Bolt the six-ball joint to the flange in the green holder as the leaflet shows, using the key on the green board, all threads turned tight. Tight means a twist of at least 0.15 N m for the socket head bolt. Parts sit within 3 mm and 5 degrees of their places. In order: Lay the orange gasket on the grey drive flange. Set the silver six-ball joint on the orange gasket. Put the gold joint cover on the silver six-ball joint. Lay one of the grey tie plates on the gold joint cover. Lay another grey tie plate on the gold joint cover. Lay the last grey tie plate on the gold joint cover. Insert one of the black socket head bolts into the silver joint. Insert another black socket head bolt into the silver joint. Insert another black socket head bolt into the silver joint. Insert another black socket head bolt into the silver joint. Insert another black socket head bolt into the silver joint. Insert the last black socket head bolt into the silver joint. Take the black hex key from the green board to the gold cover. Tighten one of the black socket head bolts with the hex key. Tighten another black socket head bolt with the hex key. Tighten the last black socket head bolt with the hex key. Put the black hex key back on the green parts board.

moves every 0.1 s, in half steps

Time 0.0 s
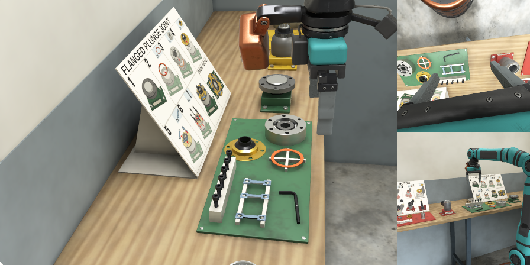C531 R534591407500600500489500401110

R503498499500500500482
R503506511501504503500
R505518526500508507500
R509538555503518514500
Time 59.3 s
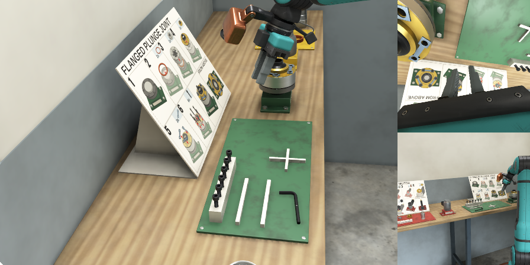C531 R521627516461592491522500402022

R477506442503548488500
R477506442501550487500
R477508442500550488500
R477506442500550488500
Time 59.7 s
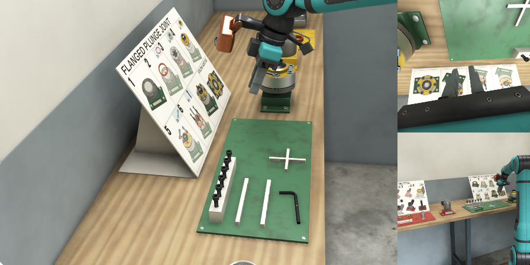C531 R518629508466594500499500400022

R478506440498548487500
R479506438498548487500
R476508439496548488500
R476508439496550488500
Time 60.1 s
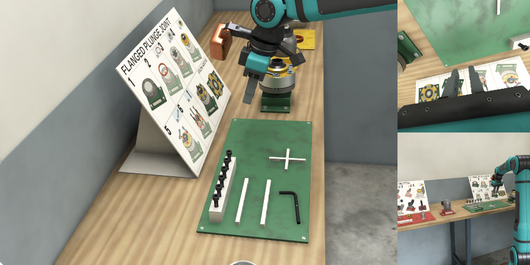C531 R514630498475596508469500405022

R477508437495550490500
R477508437495550490500
R480506436493548489500
R479506438493548489500
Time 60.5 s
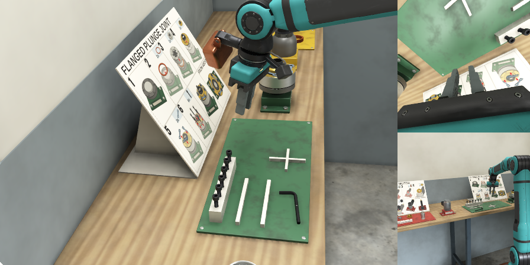C531 R510632489482598511447500415022

R477506437492548490500
R478506435492550490500
R477506434491550492500
R477508434489550491500
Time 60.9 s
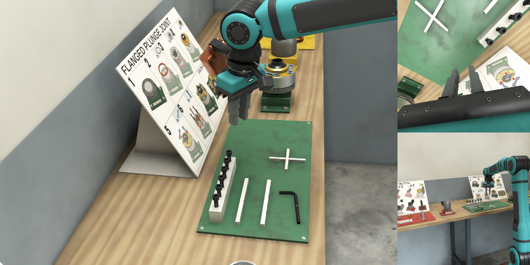C531 R507633480491599510426500433022

R477508434488548493500
R477508434488548493500
R477512437489548495500
R480516441489546495500
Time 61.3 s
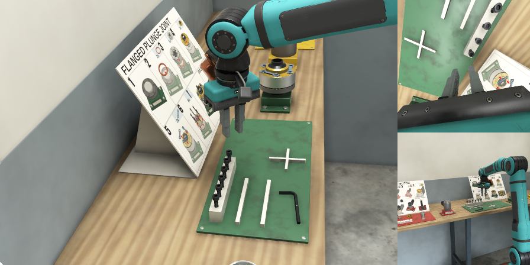C531 R502635468498600505409500458022

R483524455490538497500
R487528467492530498500
R494532480
R499532490
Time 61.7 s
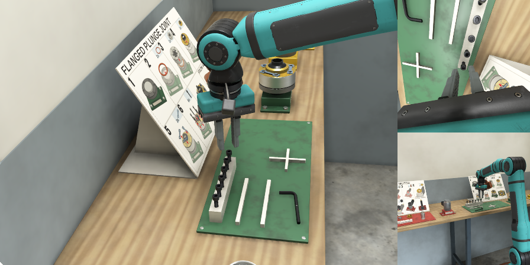C531 R500640462500600501403500476022

R500522496
hold
hold
hold
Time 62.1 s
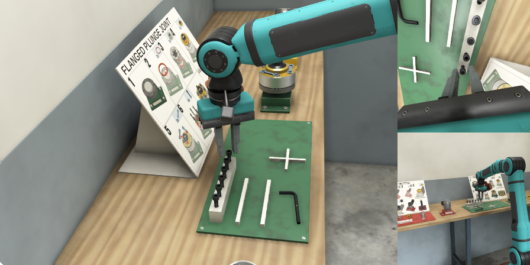C531 R500643462500600501403500477022

R503498499
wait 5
R504498500
R504498500500500500478
hold
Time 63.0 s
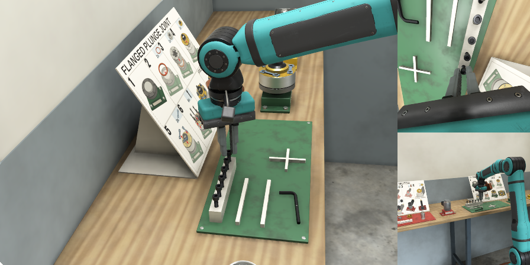C531 R500643462500600500403500477011

hold
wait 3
R503482499
R503466499
R503446499
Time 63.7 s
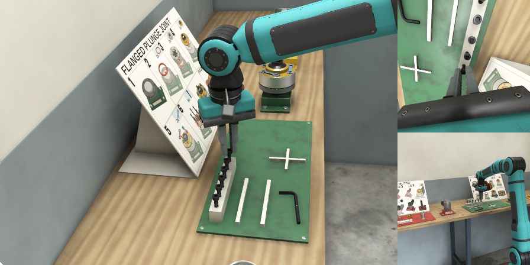C531 R500641462500600500403500477010

R503436502
R511432525500498500500
R521432555500494500500
R534442591500488500500
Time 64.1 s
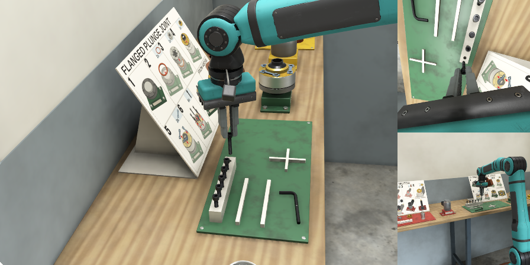C531 R501633464500600500403500476010

R543454617500484500500
R549464632500482500500
R552468639500482500500
R553470640500484500500
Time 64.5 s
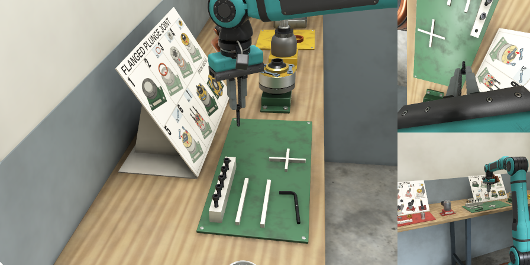C531 R507626482500600500405500468010

R552470642502484501500
R551472640503484499500
R552470639503482499500
R552470639503482499500
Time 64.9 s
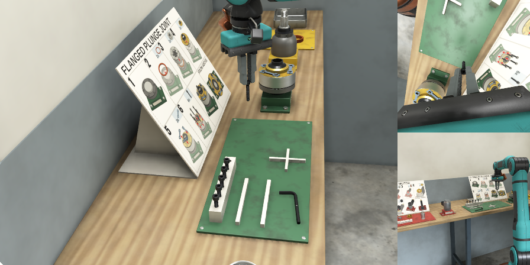C531 R516621507500600500409500458010

R552470639500482500500
R552470639500482500500
R552470639502482501500
R550472633503484499500
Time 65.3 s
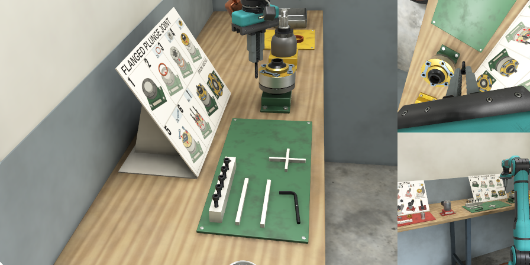C531 R523616530500600500414500449010

R545474623503486499500
R538478600501488498500
R528482573500490500500
R518488544
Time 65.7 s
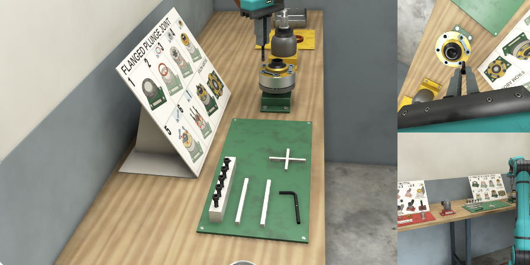C531 R529613548500600500418500443010

hold
hold
hold
hold
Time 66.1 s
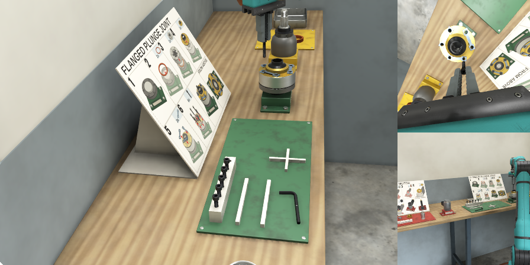C531 R530613550500600500418500442010

R502514497
R502532497502500501500
R502540497
R501538498
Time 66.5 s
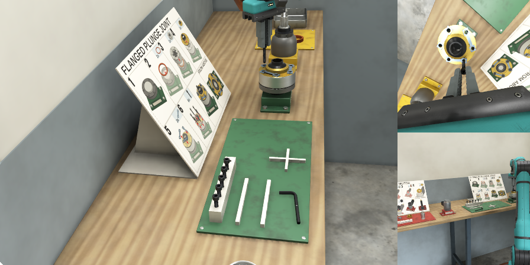C531 R531617550500600500418500442010

R501536498
R501538498
R502542497
R502540497
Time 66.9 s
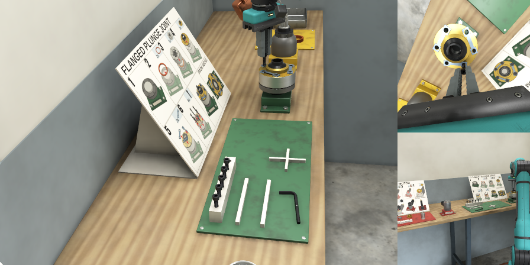C531 R530624550500600501418500442010

R504532498
R503524499
hold
hold
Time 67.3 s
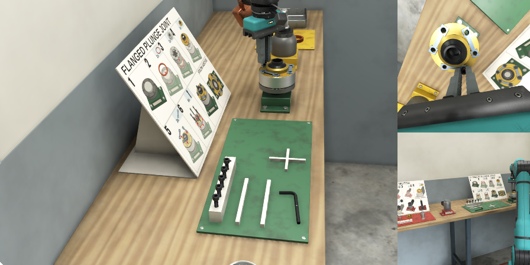C531 R530628550499600500418500442010

R503500499
hold
hold
R501498498500500500512
hold
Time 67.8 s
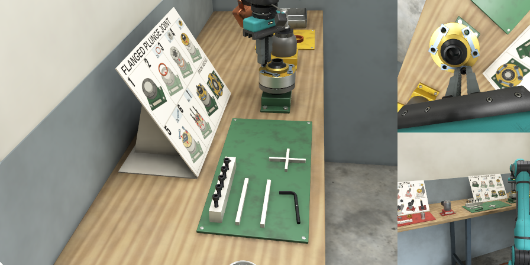C531 R530628550499600501418500442022

hold
R502496497
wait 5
R502496497
hold
hold
R501484498
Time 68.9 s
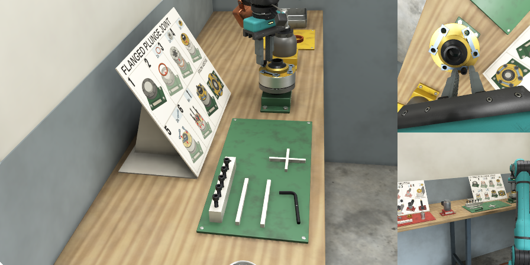C531 R531628550500600500418500442022

R499472495
R492456474500504500500
R484450448500506500500
R473462413500510500500
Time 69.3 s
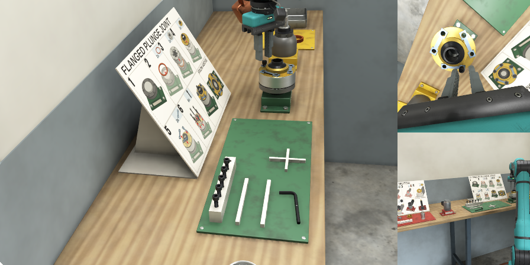C531 R529624547500600500418500443022

R463484387500512500500
R458504369500514500500
R455516363500516500500
R456518361500516500500
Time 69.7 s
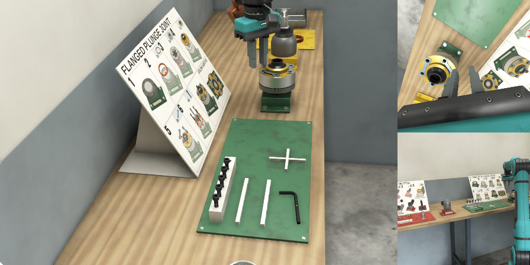C531 R523623529500600501414500449022

R456520361500516500500
R456520361500516500500
R456522361500514500500
R457522362499514502500
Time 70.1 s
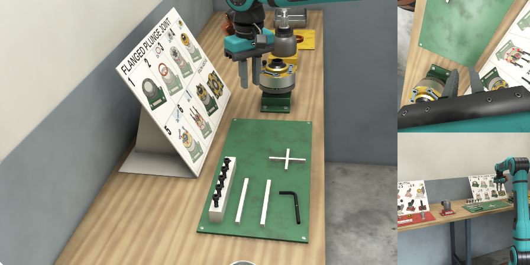C531 R516626507500600501410501457022

R457522362499514502500
R457520362497516501500
R456520361497516501500
R456522361498516499500
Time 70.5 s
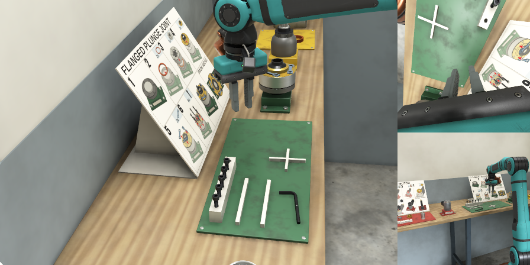C531 R509630485500600501406500465022

R455522363500516500500
R456522364500514500500
R458524372499514502500
R467532396499512502500
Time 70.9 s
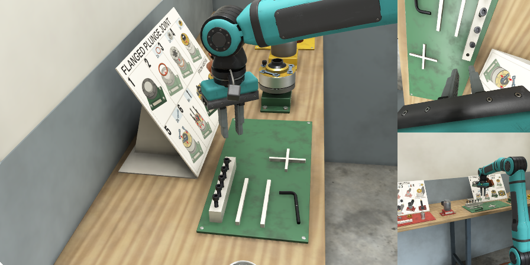C531 R502634464500600501404501473022

R477540423499510502500
R487542455
R495538478
R500526493
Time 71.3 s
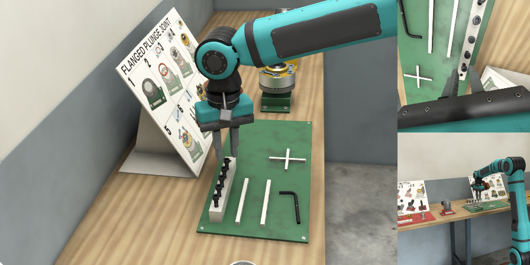C531 R498641454500600501403500477022

hold
hold
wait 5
R502498501
hold
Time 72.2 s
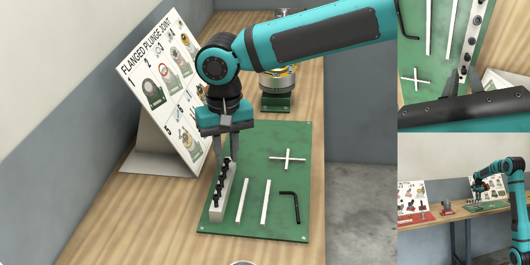C531 R498643454500600500403500477022

hold
hold
hold
R501496498500500500478
hold
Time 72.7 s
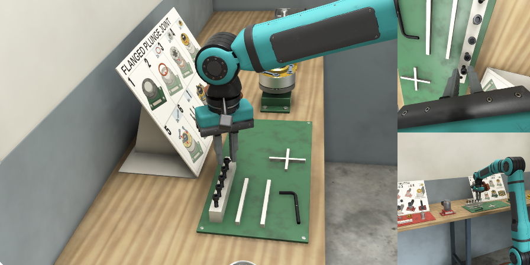C531 R498643454500600500403500477019

hold
hold
hold
hold
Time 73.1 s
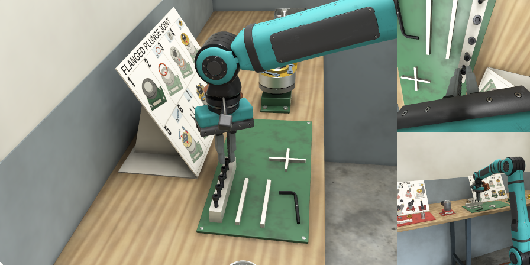C531 R498643454500600500403500477010

R503482499
R503466499
R503446499
R505436503
